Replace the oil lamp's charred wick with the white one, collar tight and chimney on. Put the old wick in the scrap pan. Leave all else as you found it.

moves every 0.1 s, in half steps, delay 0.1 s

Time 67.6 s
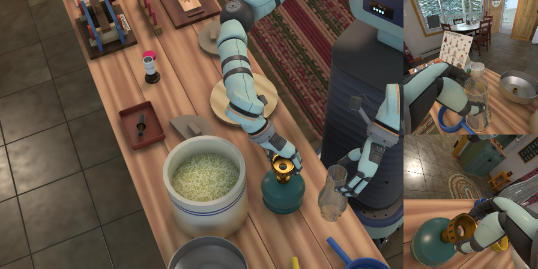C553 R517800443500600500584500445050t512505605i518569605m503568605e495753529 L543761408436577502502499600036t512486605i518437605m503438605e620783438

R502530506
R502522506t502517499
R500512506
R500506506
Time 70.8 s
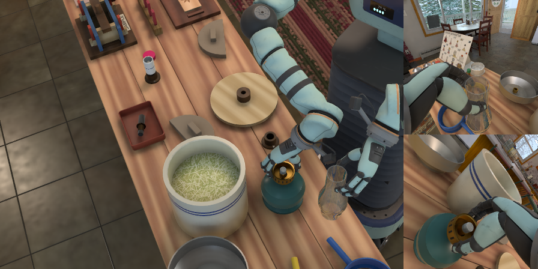C553 R516808443500600500401500487054t512503605i518570605m503569605e507741514 L543761408436577502502499600036t514486605i517437605m503438605e620783438

R502496506498464501500t500496500i500504500m500504500
R501498504498438501500t500496500i500508500m500509500
R501500504500410500500t500498500
R500500506500396500500t501501500e457518550
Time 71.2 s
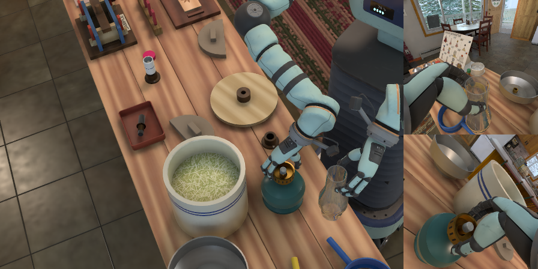C553 R517807443500600500412500453064t512499605i518576606m503575606e499743522 L543761408436577502502499600036t513486605i517437605m503438605e620783438

R500498506499392498500
R500498504499392498500
R500500504499392498500
R500500506499396498500m501500500
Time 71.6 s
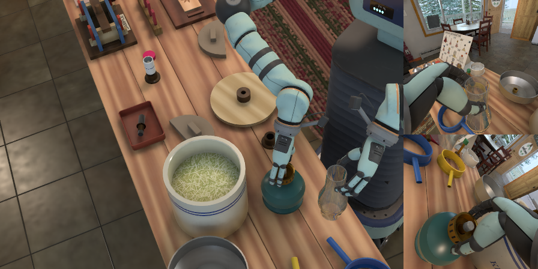C553 R517808444500600502475501403066t513500605i518579606m503578605e490744535 L543761408436577502502499600036t513486605i517437605m503438605e620783438

R500498504499402498500
R499496503499404498500
R501496502499400498500
R504498505497404497500 Lt500489498m501503500
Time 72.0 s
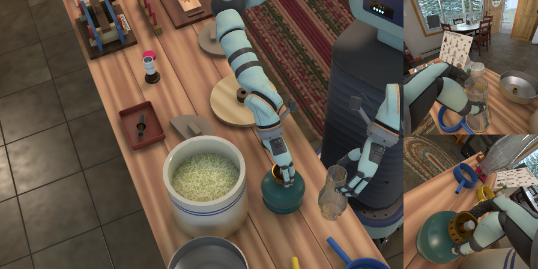C553 R517807443499600502548502412065t513501605i518579606m504578605e491749535 L543761408436577502502499600036t513486605i517437605m503438605e620783438

R505498507497424497500
R505498507497452499500
R504498505500480500500
hold
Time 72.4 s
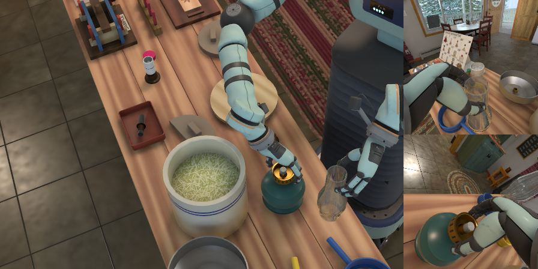C553 R517807443501600500584499445065t513501605i518579606m504578605e495754529 L543761408436577502502499600036t512486604i517437605m504438606e620783438

hold
R500498506498500501500
hold
hold
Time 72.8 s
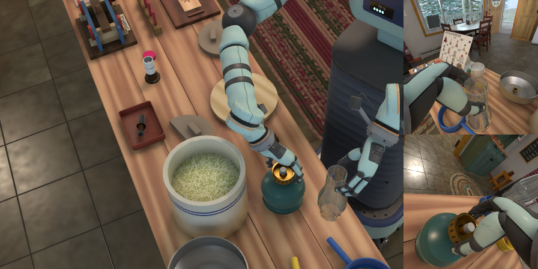C553 R517807443500600500584500446065t513501605i518579606m504578605e495754529 L543761408436577502502499600036t512486604i517437605m504438606e620783438

R500496506500502500500t500504500i500496500m500495500
R500496506500504500500
R501498504500504500500t500504500i500496500
Rt500504500i500496500m500495500
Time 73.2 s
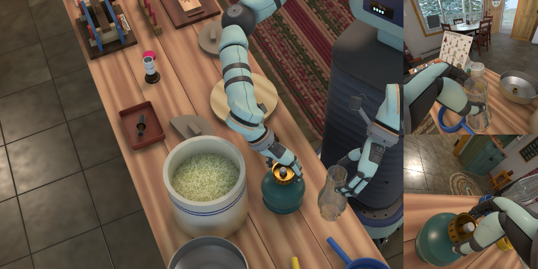C553 R517807443500600500583500444059t513503605i518575606m504574606e495754530 L543761408436577502502499600036t512486604i517437605m504438606e620783438

R500498506t500504500i500496500m500495500
R500498506500504500500t500504500i500496500m500495500
R500498506500520500500t500499500i500501500m500499500
R500498506501544502500t500506500i500497500m500498499
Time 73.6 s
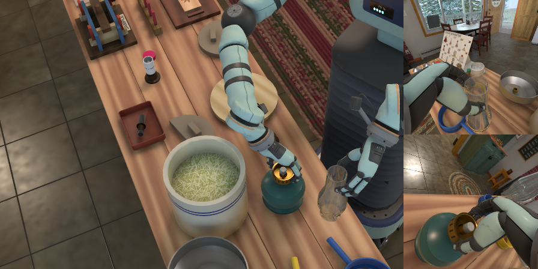C553 R517807443500600500581500441053t513506605i518572606m504571606e494754531 L543761408436577502502499600036t512486604i517437605m504438606e620783438

R498500505501574502500t501513499i499493500m500496499e486470509
R498502505499596503500t501517499i499489500m500494499
R500502506498598501500i499490499m500494499
R502504506500592500500t500516498i500488499m500492499e509480479
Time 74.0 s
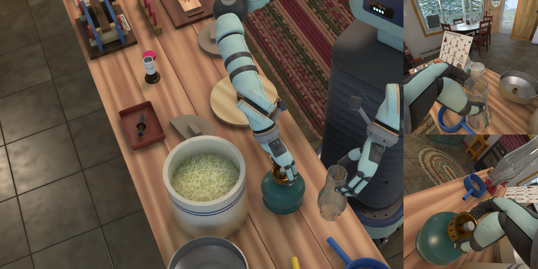C553 R517808443499600501534501406051t513508605i518572606m504571605e489742536 L543761408436577501502500600036t512486604i517437605m504438606e620783438

R501504504500594500500e519516470
R500504504498602501500
R500502504498608501500i499489499
R501502504500610500500
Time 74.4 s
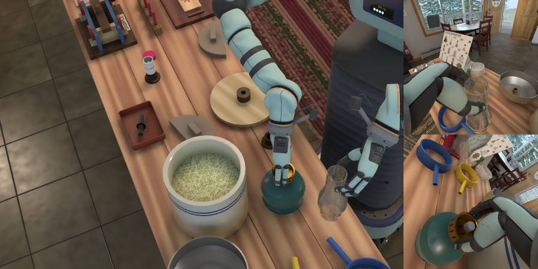C553 R517808443500600500462501408050t512507604i519571605m504570605e492743530 L543761408436577502502499600036t512486604i517437605m504438606e620783438

R501502504501610502500
R500502506501610502500e581500414
R500502506501592502500t502518498i500491499m500494499
R502500506501568502500
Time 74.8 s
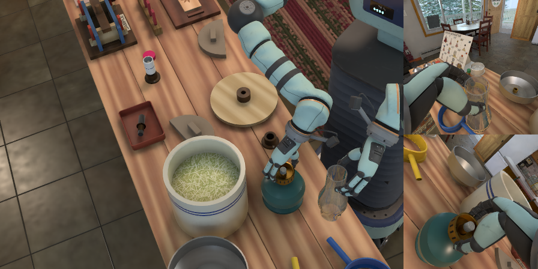C553 R517808443501600499407500464050t512507604i518570605m504569605e504742517 L543761408436577501502499600036t512486604i517437605m504438606e620783438

R502500506503542501500 Lt502489499i501508499m499504499
hold
Rt504518499
hold
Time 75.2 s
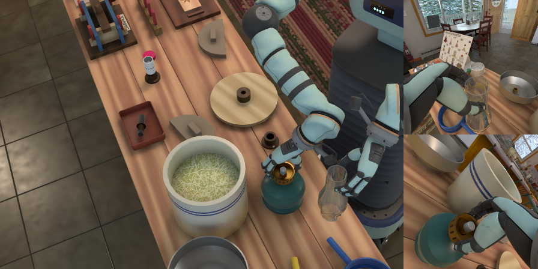C553 R517808443500600500401500489050t511507604i518570605m504570605e508741513 L543761408436577502502499600036t513486605i518437605m503438606e620783438

Rt504517499i499491500
Rt501508500i500496500m500497500
R500498506500498500500t499500500i500499500m500500501
R500498506500496500500t499499500i500501500m500501500
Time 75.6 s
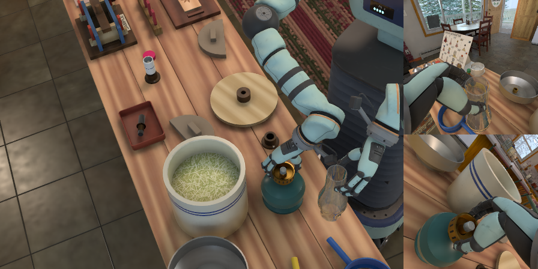C553 R517808443500600500401500488051t512507604i518571605m503570605e508741513 L543761408436577502502499600036t513486605i518437605m503438606e620783438

Rt499498500i500501500m500502500
R502496506500486500500t499498500i500502500
R502496506500466500500t499497500i500503500m500503500
R500498506499440498500t500495500i500507500m500506500
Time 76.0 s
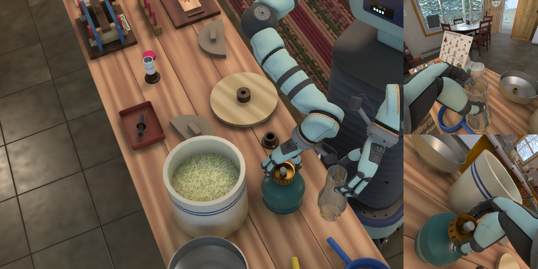C553 R517808443500600501402500479056t511504604i518573605m503572605e505742515 L543761408436577502502499600036t513486605i518437605m503438606e620783438

R500498504499412498500t501496500m500506500
R500498504498396501500i500503500e456518548
R500500504498392501500
R500500506499392498500t501500500
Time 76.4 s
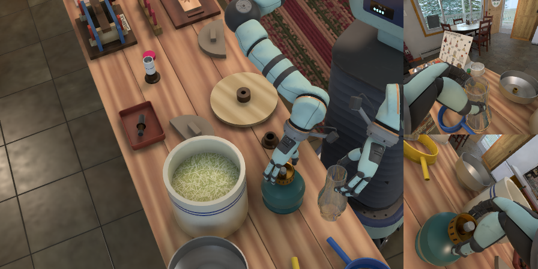C553 R517808443500600501437500423066t512500604i518579605m503578605e494744529 L543761408436577502502499600036t513486605i518437605m503438606e620783438

R500498506501392497500
R502498506499396498500
R499498503497402499500
R498498501499404498500
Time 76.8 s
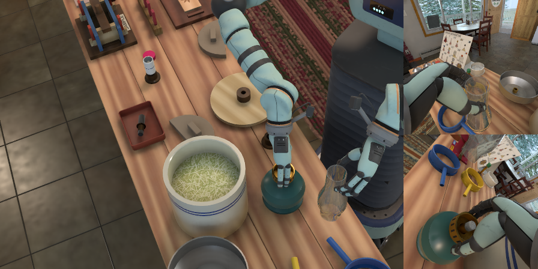C553 R517808444499600502512502401066t513500604i518579605m503578605e489745536 L543761408436577502502499600036t513486605i518437605m503438606e620783438

R499498503499398498500
R502496506497402497500
R505496507497422497500
R505498507499450498500
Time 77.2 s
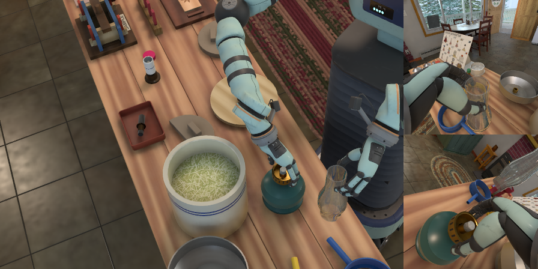C553 R517808443500600500574500433066t513500604i518579605m503579605e494754531 L543761408436577502502499600036t513486605i518437605m503438606e620783438

R505498507500478500500
hold
hold
hold
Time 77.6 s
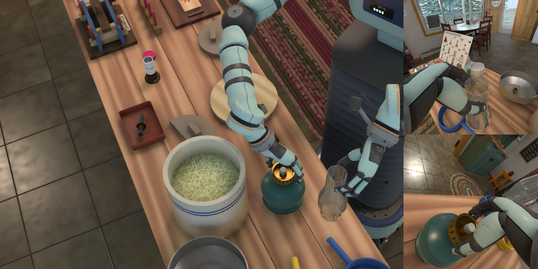C553 R518808444500600500584500446066t513500604i518579605m503579605e495754529 L543761408436577502502499600036t513486605i518437605m503438606e620783438

R500498504t500504500i500495500m500496500
R499498503500504500500t500505500m500495500
R500498504t500505500i500495500
Rt500505500i500495500m500495500
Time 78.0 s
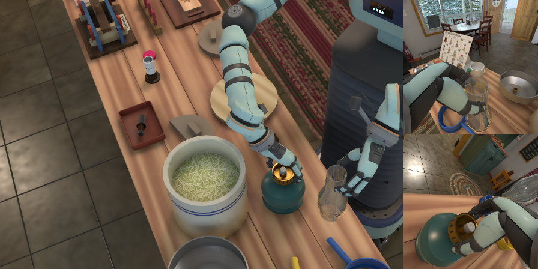C553 R517808443500600500583500444058t513504604i518574605m503575605e495754529 L543761408436577502502499600036t513486605i518437605m503438606e620783438

R500498506t500505500i500495500m500495500
R500498504498504501500t500505500i500499500m500495500
R500498504498520501500t500501500i500499500m500500499
R500500504500544500500t500507500i499495500m500499499
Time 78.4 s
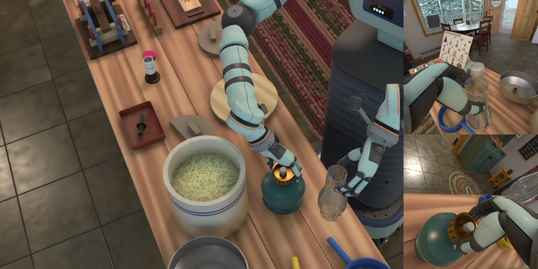C553 R517808443500600500581500441053t513506604i518572605m503571606e494754531 L543761408436577502502499600036t513486605i518437605m503438606e620783438

R498502505501574502500t501514499i499491500m500497499e486470509
R498502505501596502500t501517498i499488499m500495499
R500502506500598500500m500495500
R502504506500592500500t501517498i499487499m500493500e511480479
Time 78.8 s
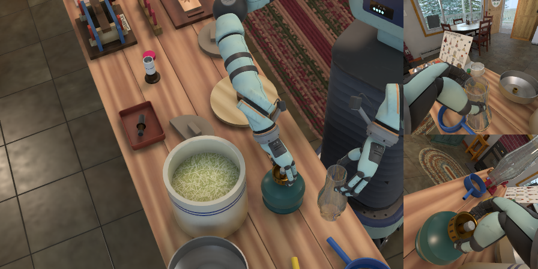C553 R517808443499600501535501406050t513508604i518572605m503571605e489742535 L543761408436577501502500600036t513486605i518437605m503438606e620783438

R501504504500594500500e519518471
R501504504498604501500
R501502504498608501500
R501502504500610500500
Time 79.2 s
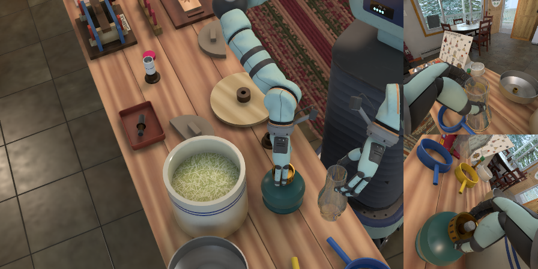C553 R517808443500600500462500408050t512508604i518571605m503570605e492744530 L543761408436577502502499600036t513486605i518437605m503438606e620783438

R501504504501610502500e571504416
R501502504501610502500
R500502504501592502500
R500502504503568501500
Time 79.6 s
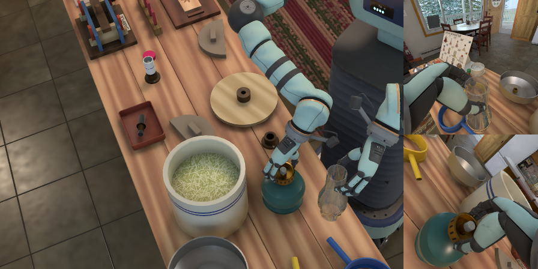C553 R517808443500600499407500464050t511507604i517570605m503569605e504743517 L543761408436577501502499600036t513486605i518437605m503438606e620783438

R500502506502542499500 Lt501488498i499507499m501504499
hold
hold
hold
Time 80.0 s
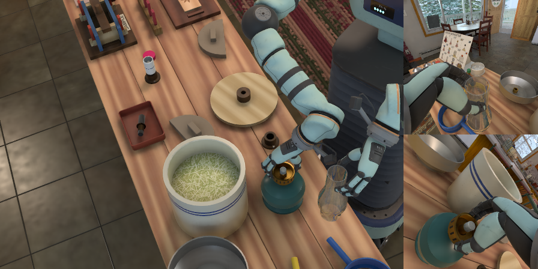C553 R517808443500600500401500489050t511507604i517570605m503569605e508742514 L543761408436577501502499600036t513486605i517437605m503438606e620783438

Rt504518498i500490499m500496499
R501500504t502508500i500495500m500498500
R501498504502496499500t499500500i499500500m500500501
Rt500499500i500501500m500501500
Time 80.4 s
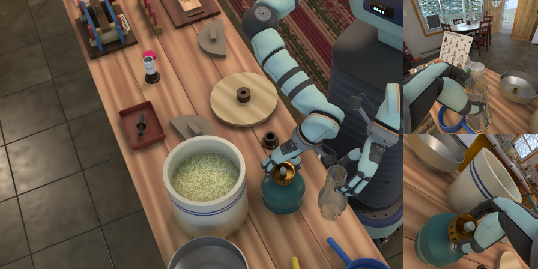C553 R517808443500600500401500488051t511506604i518570605m503570605e508742514 L543761408436577502502499600036t513486605i517437605m503438606e620783438

R502498506500496500500t500499500i500502500m500502500
R502496506500480500500t500498500i500502500m500503499
R502498506502456499500t500497500i500503500m500503500
R500498506500428500500t501494500i500506500m500507500
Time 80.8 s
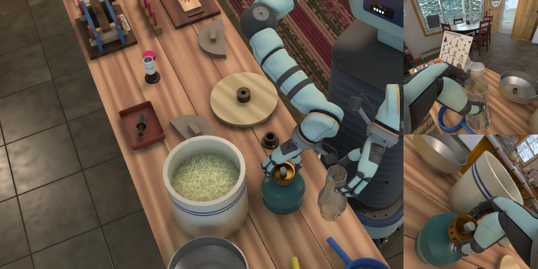C553 R517808443500600500403500476056t511504604i517573605m503572605e504743516 L543761408436577502502499600036t513486605i517437605m503438606e620783438

R500500506499404498500t501496500m501506500e457518544
R500498506499394498500t502498500
R500498506500392500500
R500500504500392500500
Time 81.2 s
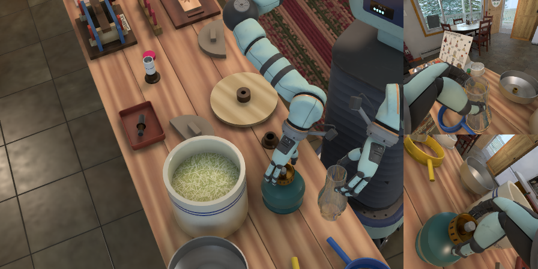C553 R517808443500600501443501418066t512500604i517578605m503578605e493745530 L543761408436577502502499600036t513486605i517437605m503438606e620783438

R500500504499392498500
R500498504499398498500
R498498505499404498500
R499498503499402498500
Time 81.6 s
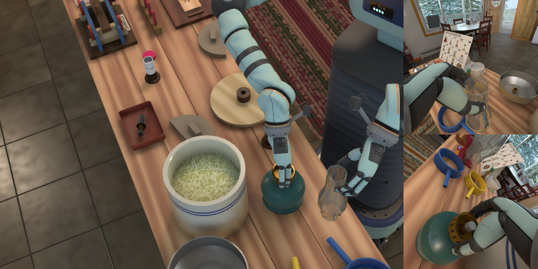C553 R517808444499600502519502402066t513500604i517578605m504579605e489745536 L543761408436577502502499600036t513486605i517437605m503438606e620783438

R501496502499398498500
R502498506499410496500
R505498507499432496500
R505498507497460499500
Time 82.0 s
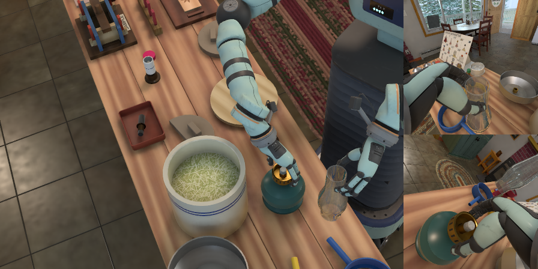C553 R517808443500600501577500436066t513500604i517578605m504579605e495754530 L543761408436577502502499600036t513486605i517437605m503438606e620783438

hold
hold
hold
R500498506500502500500t500503500i500499500m500499500
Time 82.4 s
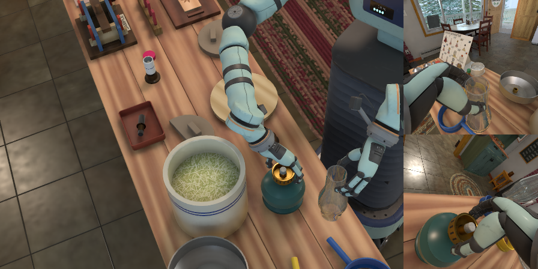C553 R517808443500600500584500446066t513500604i517578605m504579605e495755529 L543761408436577502502499600036t513486605i517437605m503438606e620783438

R500498504500504500500t500507500i500495500m500495500
R500498504501504502500
Rt500506500i500495500m500495500
Rt500506500i500495500m500495500
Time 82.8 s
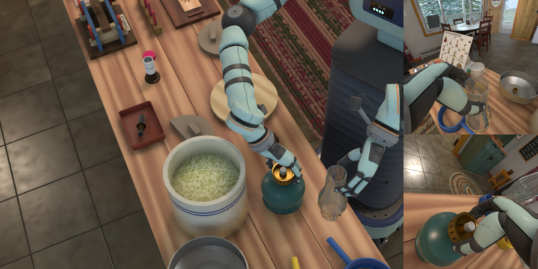C553 R517808443500600500583500444056t513506604i517574605m504574605e495754529 L543761408436577502502499600036t513486605i517437605m503438606e620783438

R502498506500504500500i501500500m500495500
R502498506500520500500t500500501m500495500
R500498506498544501500t501506500i500496500m500499500
R498500505499574503500t501514499i500492500m500498499e485472512
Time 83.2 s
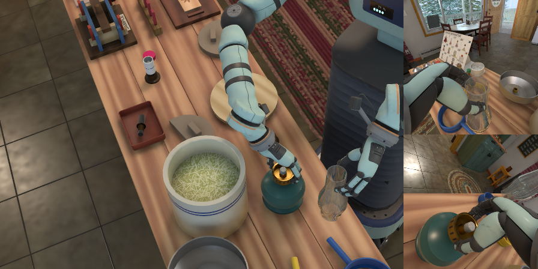C553 R517808443500600501576501435054t512506605i518573605m504571605e493753533 L543761408436577502502499600036t513486605i517437605m503438606e620783438

R498502505501596502500t502519498i499489500m500496499
R500504506498598501500m500495499
R502504506497592499500t501517498i499488499m500493499e509480479
R501504504499594498500e519516471
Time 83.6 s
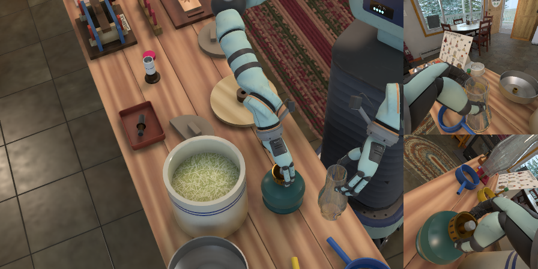C553 R517808444499600501518501402050t512509604i518573606m504572605e489742536 L543761408436577501502500600036t513486605i517437605m503438606e620783438

R501504502499604498500t502517498
R501504502498608501500
R501502504501610502500
R500502504501610502500e569504416
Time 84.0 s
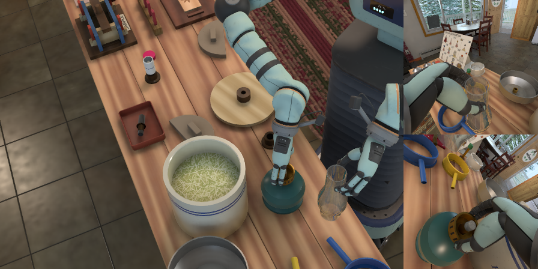C553 R517808443501600500444501417050t512508604i518571605m503570605e495744527 L543761408436577501502500600036t513486605i517437605m503438606e620783438

R500502504501608502500
R500502504501594502500m500496500
R500502504501570502500
R500502506501542502500
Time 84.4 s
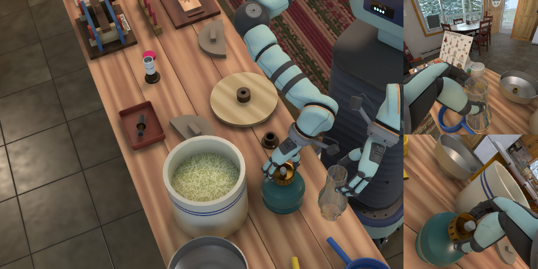C553 R517809443500600500403500477050t511508604i518571605m503570605e506743515 L543761408436577501502499600036t513486605i517437605m503438606e620783438

hold
hold
Rt504519498
Rt504518498i500491499
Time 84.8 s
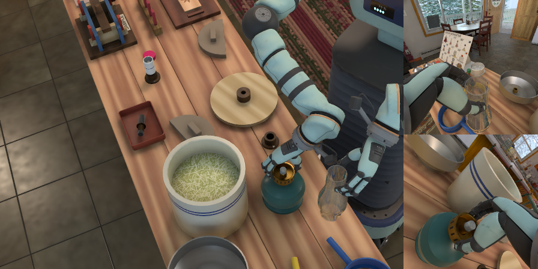C553 R517809443500600499401500489050t511508604i518571605m503570605e508743513 L543761408436577501502499600036t513486605i517437605m503438606e620783438

R500500504t502509500i500496500m500498500
R500500504502498499500t499500500i499500500m500501500
R500498504502496499500t500499500i500501500
Rt500499500i500502500m500502500
